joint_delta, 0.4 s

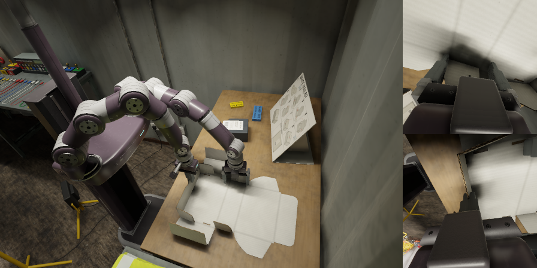R joints -31 48 16 102 -1 14 -57, 390 7 67, 2 1 -100, 100 -3 2, 3. L joints -12 79 6 50 0 45 -70, 583 81 15, 0 0 -100, -99 -15 0, 94. Torso joints 775. Base. Camera 754 -542 928, -33 66 -67, 93 33 -13

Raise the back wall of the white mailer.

R501501499499513509493497 L504476506519500499460500 B500500500
